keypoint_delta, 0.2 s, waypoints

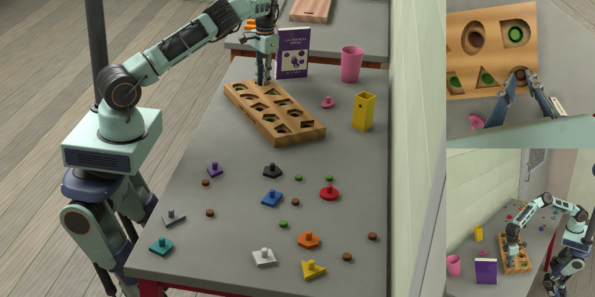R 149 992 2125, 0 100 0, -52 0 85, 26. Base. Camera 1949, 0 52 86, 100 -1 0

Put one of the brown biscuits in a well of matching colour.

R502481487502501496497501504 B500500500
